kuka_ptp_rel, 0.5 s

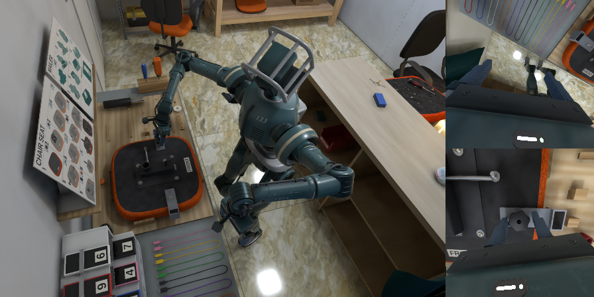R joints 83 68 -98 115 70 -69 52, 442 -307 118, 24 -1 -97, -2 -100 0, 50. L joints -29 130 36 89 124 -91 21, 449 366 386, 0 0 -100, 0 -100 0, 110. Torso joints 449. Base. Camera 732 640 1277, -37 -50 -78, -85 52 7

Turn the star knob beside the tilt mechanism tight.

R: PTP_REL {A1 1.90, A2 -4.23, A3 -0.64, A4 -9.63, A5 14.47, A6 -5.07, A7 -66.52}
R: GRIP(50.4)
L: PTP_REL {A1 0.03, A2 -0.09, A3 -0.04, A4 0.18, A5 -0.07, A6 0.09, A7 0.09}
SET_torso({t1 0.9})
